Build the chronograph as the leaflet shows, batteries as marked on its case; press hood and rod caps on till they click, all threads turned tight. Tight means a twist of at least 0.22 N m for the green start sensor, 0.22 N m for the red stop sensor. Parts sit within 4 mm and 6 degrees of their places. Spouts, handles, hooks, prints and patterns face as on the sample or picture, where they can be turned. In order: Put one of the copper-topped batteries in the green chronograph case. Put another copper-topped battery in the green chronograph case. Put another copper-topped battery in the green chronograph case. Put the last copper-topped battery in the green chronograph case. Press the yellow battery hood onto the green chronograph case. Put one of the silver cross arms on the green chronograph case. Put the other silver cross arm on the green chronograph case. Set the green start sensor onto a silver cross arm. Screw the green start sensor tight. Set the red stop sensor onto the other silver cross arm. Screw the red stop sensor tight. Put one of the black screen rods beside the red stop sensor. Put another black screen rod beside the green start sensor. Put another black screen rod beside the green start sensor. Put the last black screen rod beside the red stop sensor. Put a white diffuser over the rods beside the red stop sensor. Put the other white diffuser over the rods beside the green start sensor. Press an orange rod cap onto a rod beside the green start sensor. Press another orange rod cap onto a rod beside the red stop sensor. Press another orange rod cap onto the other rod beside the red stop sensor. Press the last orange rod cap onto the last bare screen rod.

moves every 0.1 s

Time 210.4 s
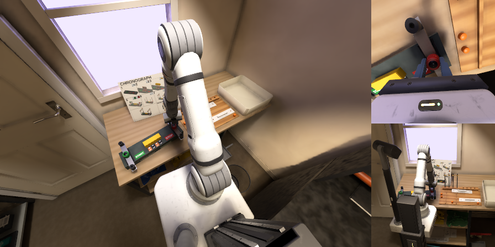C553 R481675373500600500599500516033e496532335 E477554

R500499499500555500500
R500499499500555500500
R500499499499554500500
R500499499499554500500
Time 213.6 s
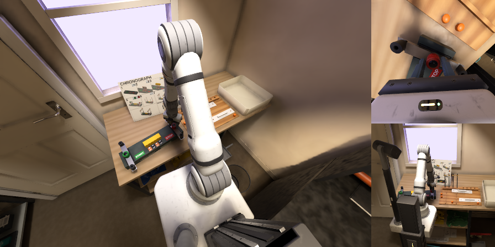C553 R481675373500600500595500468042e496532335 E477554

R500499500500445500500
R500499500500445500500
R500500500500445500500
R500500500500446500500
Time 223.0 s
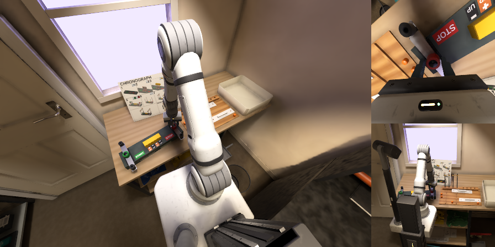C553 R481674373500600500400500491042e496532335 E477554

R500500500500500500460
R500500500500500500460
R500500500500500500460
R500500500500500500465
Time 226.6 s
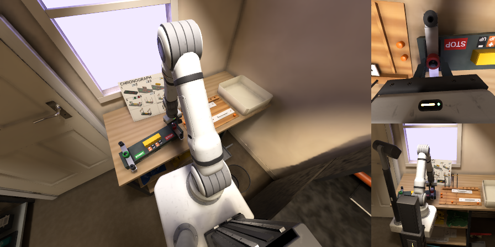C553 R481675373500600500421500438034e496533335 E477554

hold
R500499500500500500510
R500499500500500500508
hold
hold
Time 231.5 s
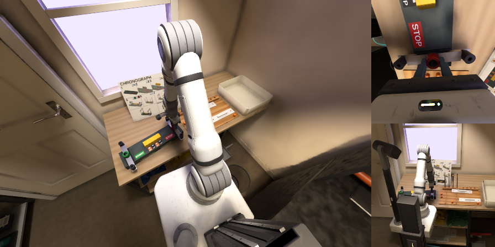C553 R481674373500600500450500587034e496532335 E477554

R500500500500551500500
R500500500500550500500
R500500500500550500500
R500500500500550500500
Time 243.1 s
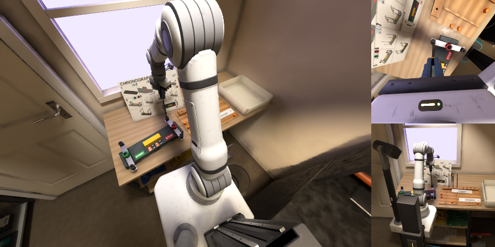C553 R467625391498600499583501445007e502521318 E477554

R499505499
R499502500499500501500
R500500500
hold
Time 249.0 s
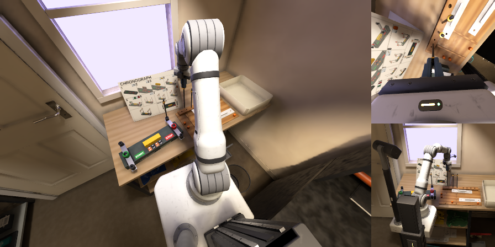C553 R497629421502600498586497449006e510533340 E477554

R457491477
R454492475500498500500
R453493474
R452493475500499501500
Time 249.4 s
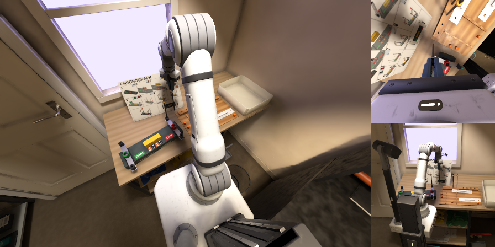C553 R477626411502600498587497451006e503529333 E477554

R452493475500499501500
R453492474500498501500
R453493473
R454493473500499500500
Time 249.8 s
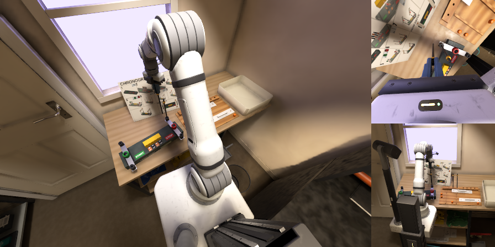C553 R456623400501600498588498453006e496527326 E477554

R455493472501498500500
R457492469
R460492465500499501500
R462492462500499501500
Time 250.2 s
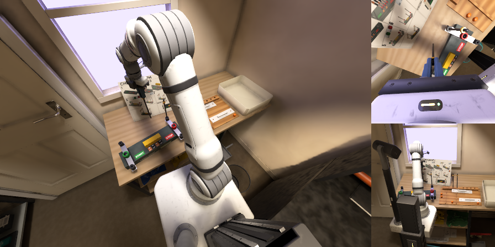C553 R438620386501600499589499455006e490525319 E477554

R464493460500498501500
R465493459
R465493459500499501500
R465493459500498500500
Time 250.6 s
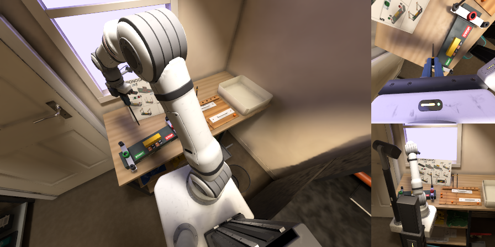C553 R422617368501600500590500457006e486523311 E477554

R465492459
R466492460500499501500
R466493460500499501500
R468494462
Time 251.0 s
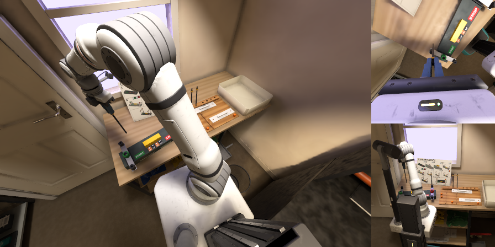C553 R409614353500600500591500458006e481523304 E477554

R475500470500499500500
R483506480
R491509490499499501500
R497510497
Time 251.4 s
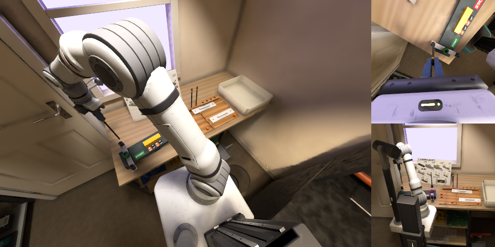C553 R400616344500600500591500460006e477525302 E477554

R500507499
R501504500
hold
R500500500
hold
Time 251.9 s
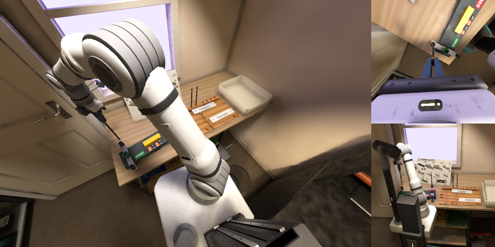C553 R400618344500600500592500460006e476525302 E477554

hold
hold
R498505497
R497510495
R496514494
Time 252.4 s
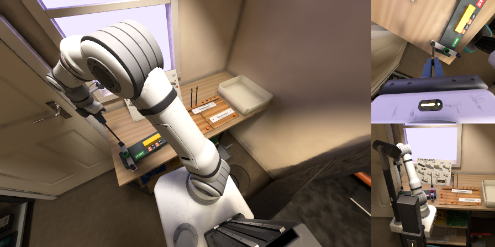C553 R400619343500600500592500460006e475525302 E477554

R496514495
R498512497
R500509499
R501505499
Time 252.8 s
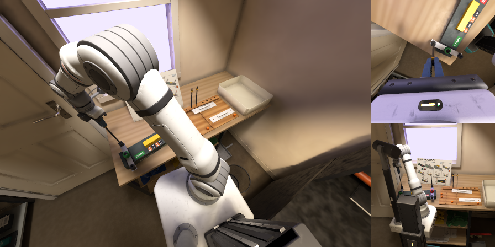C553 R399625341500600500592500460006e473527302 E477554

hold
hold
hold
R500506500
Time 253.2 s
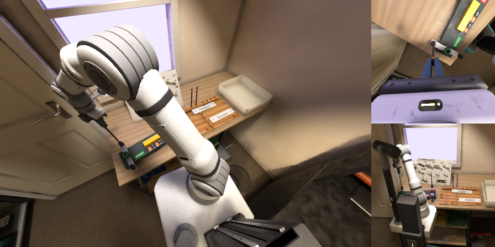C553 R399626341500600500592500460007e473527302 E477554

R500512500
R500515500
R500513500500500500514
R500508500
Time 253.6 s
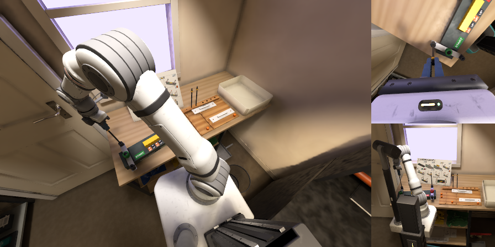C553 R399631341500600500592500460007e471528303 E477554

hold
hold
R500498500
R500491500
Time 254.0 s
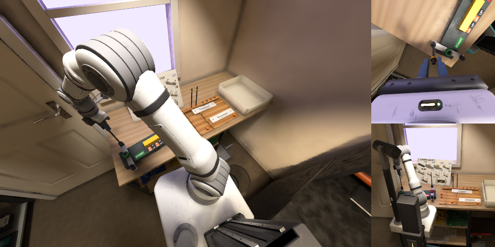C553 R399632341500600500592500460021e471528303 E477554

R501483501500500500504
R504476506
R509472513
R516475526
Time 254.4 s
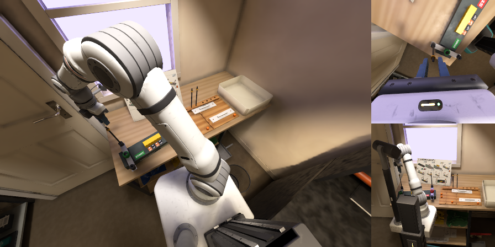C553 R400623344500600500592500460025e475526303 E477554

R524480537
R527483543500499499500
R528484544
R530486542
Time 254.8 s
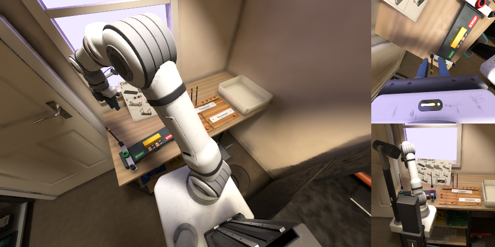C553 R413614363500600500592500461025e481524308 E477554

R534489541500500500500
R537494539500499500500
R540500536
R543504532
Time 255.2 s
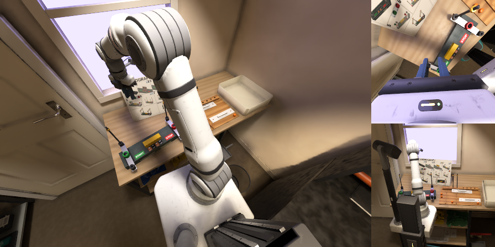C553 R430612379500600499592500462025e488524313 E477554

R545507529500500499500
R546509528500499499500
R546510528
R545509529
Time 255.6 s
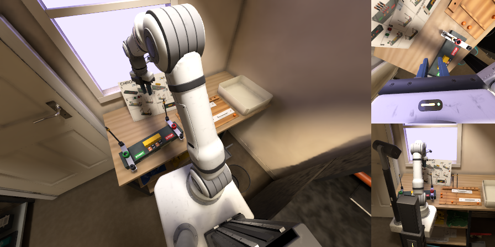C553 R447616390501600499593499462025e494523318 E477554

R546509528500500500500
R546509528
R545509528500499499500
R545509529500499499500
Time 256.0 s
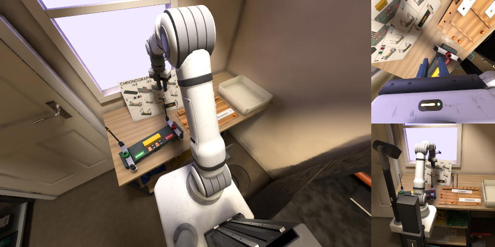C553 R467620402501600499593499463025e501525324 E477554

R545510529
R546509528500499500500
R546509528
R545509528
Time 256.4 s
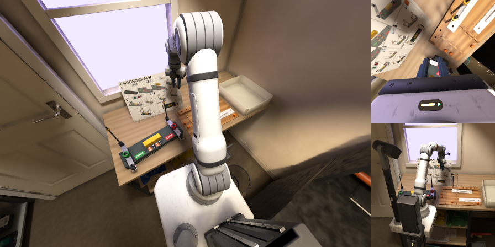C553 R487624414500600498593499464025e507528332 E477554

R545509528500500499500
R545509528
R543510526500499499500
R534511521
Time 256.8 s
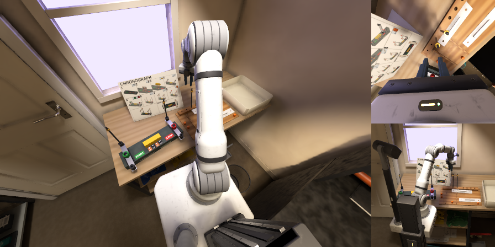C553 R506628426501600498594498465025e514534342 E477554

R523512514
R512512507500500500500
R505510503
R501507501
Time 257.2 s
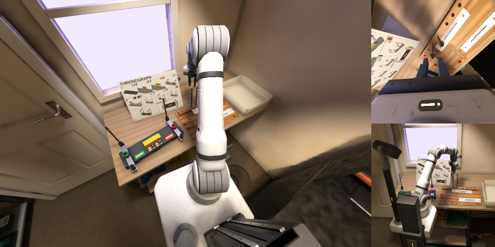C553 R513633430501600497594498465025e517538346 E477554

R500504500
hold
R500500499
hold
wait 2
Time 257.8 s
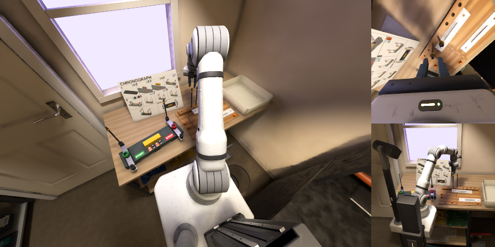C553 R513634430501600497594498465025e517538346 E477554

R500505500
R500510500
R500515500
R500516499
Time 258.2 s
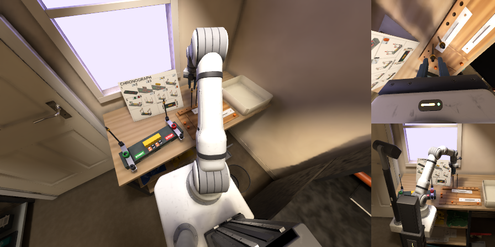C553 R513638430501600497594498465025e517539348 E477554

R500514499
R500510500
R500505500
hold
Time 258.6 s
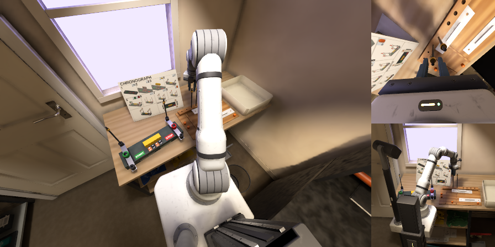C553 R513643430501600497594498465025e516541349 E477554

hold
R500499500500500500476
hold
hold
hold
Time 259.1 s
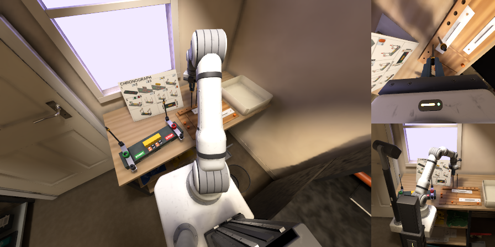C553 R513642430501600497594498465007e516541349 E477554

hold
hold
R500498500
R500491500
R499482499
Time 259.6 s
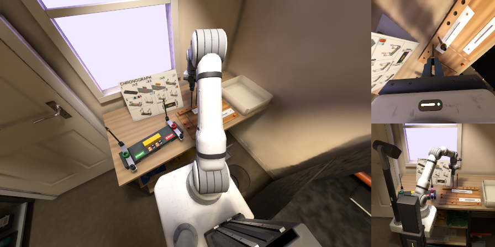C553 R513642430501600497594498465007e516540349 E477554

R497472496
R494467491
R485472478
R477482465500499500500
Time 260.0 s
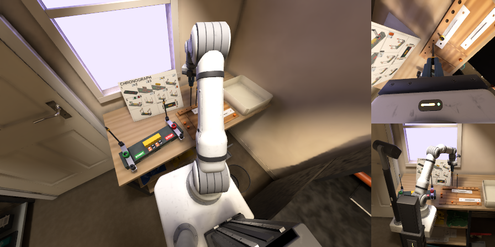C553 R510629425501600498594498465007e515534341 E477554

R471486458
R469487456500499500500
R469487456
R469487456500498500500
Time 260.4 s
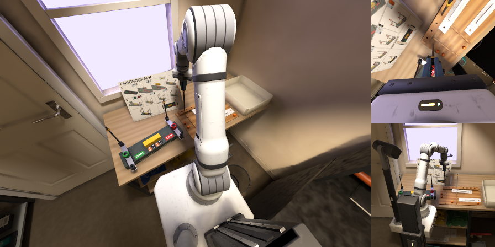C553 R496623407502600498594498466007e511524326 E477554

R470487455
R470487455499499501500
R469487455499499501500
R469488456500498501500
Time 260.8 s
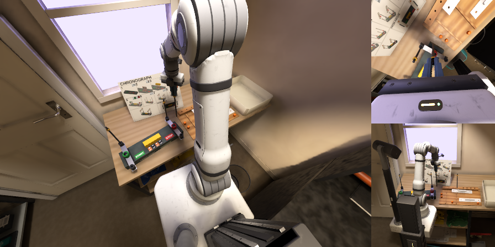C553 R485619390501600498595498468007e509517310 E477554

R469489455
R469489455500499500500
R468491455500499500500
R468494455499499501500
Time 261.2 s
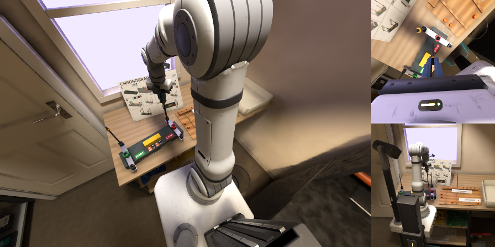C553 R471614371501600499595498470007e510513297 E477554

R468496455499498501500
R468498455
R467500454500499501500
R467500454500499501500
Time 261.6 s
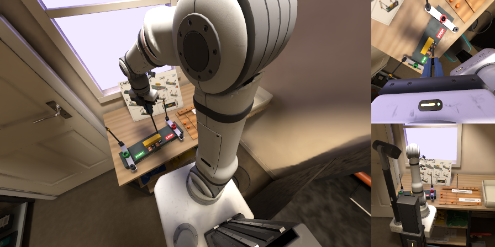C553 R456613349501600500596499472007e511512288 E477554

R467499454
R467500454500499500500
R467500454500498501500
R467500455
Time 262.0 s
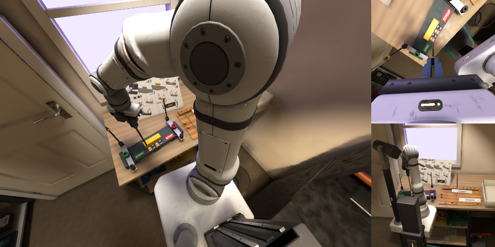C553 R441613329501600501597500474007e511512284 E477554

R468499455499499501500
R469500457499499500500
R475505465
R482509475500499500500
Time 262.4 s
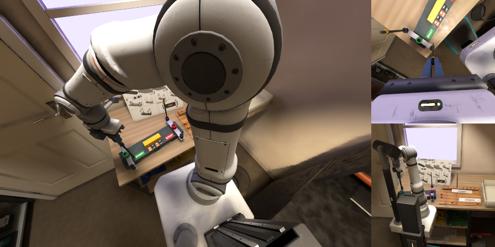C553 R429614312501600500597500476007e507512283 E477554

R489511487
R495510496
R499508500499500501500
R500504500
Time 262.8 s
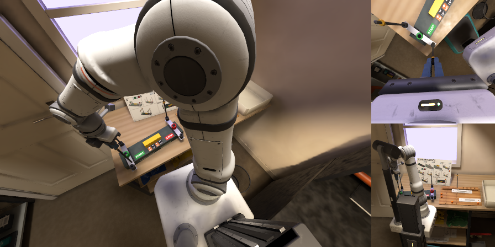C553 R426618308500600500597500476007e503513284 E477554

R500501500
hold
hold
hold
hold
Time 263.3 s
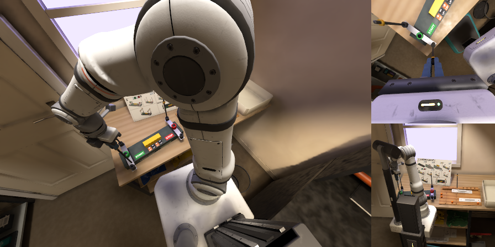C553 R426618308500600500597500476007e503513284 E477554

R499505496
R498510493
R498513492
R499513493
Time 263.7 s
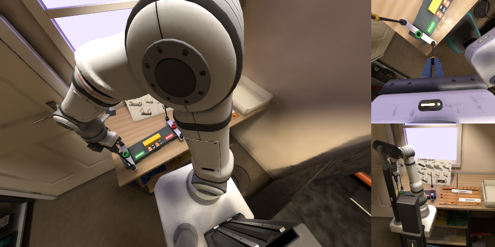C553 R426622306500600500597500476007e501513284 E477554

R500512496
R500509499
R500505500
hold
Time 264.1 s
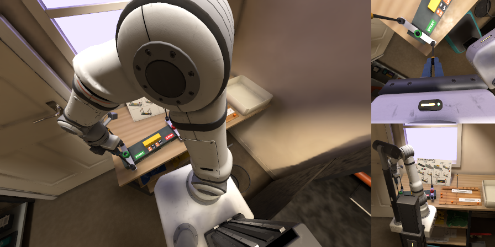C553 R425626305500600500597500476007e499514284 E477554

R500500500
hold
R500501500
R500506500
R500512500
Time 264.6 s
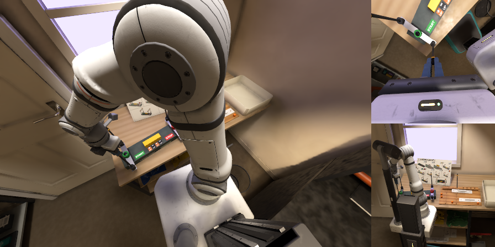C553 R425628305500600500597500476007e498514284 E477554

R500514500
R500513500500500500514
hold
R500502500
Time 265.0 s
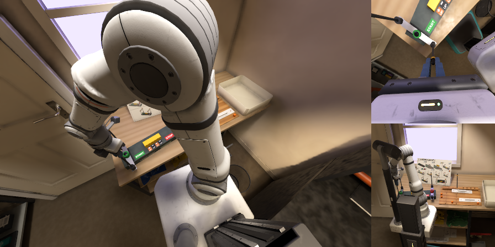C553 R425632305500600500597500476015e495515285 E477554

R500502500
R500499500
R500491500
R500482501500500500504
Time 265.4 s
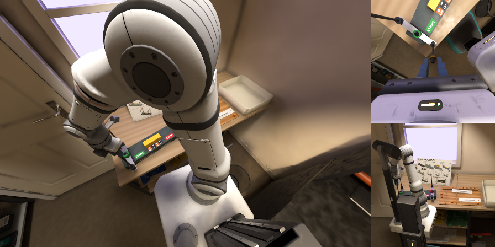C553 R425630305500600500597500476024e496514285 E477554

R503475507
R506472517
R511476531500501500500
R515482544
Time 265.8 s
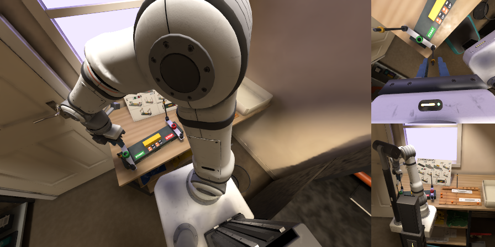C553 R428620312500600500597500476025e503513285 E477554

R517485550499501499500
R518485551500501499500
R519486551
R521488550500502500500
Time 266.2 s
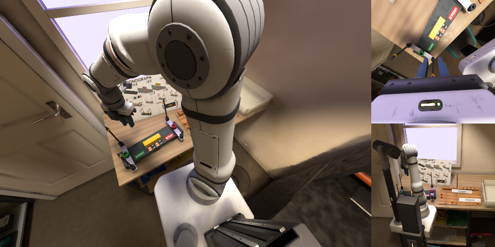C553 R436614333500600499597500475025e505513288 E477554

R525492549
R529497549501501499500
R533502546501501499500
R535506543
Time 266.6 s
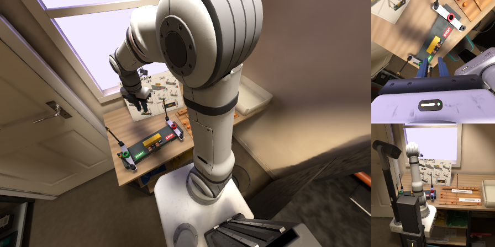C553 R448612354500600498596499472025e506513294 E477554

R536508542500501499500
R537509542
R538510542501501499500
R538509541501502499500
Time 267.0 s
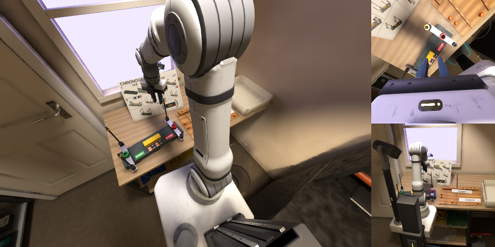C553 R464615372501600498596499471025e507515301 E477554

R537509541
R537510542500501500500
R537510542500501500500
R537509542
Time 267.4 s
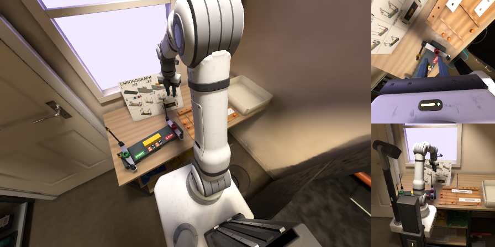C553 R481619389500600498595499469025e508518313 E477554

R537508541501501499500
R537509541
R537509541500501499500
R537509541500502499500
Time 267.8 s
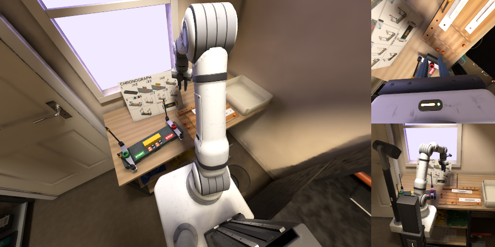C553 R499623409501600497595498467025e512524326 E477554

R537509542
R537509541
R537509541500501500500
R535509539
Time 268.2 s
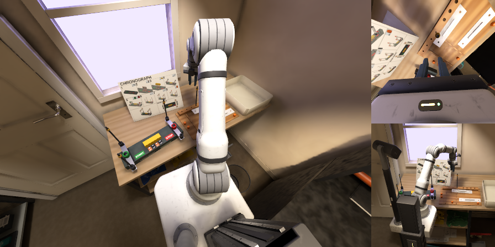C553 R515627427501600497594498466025e517533340 E477554

R528510531501501499500
R520512522501501499500
R510512512
R504511505
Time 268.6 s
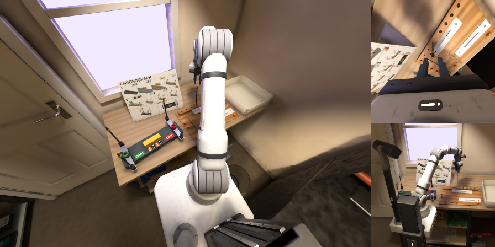C553 R522632435502600497594497465025e521540349 E477554

R501507501
R500503499
hold
hold
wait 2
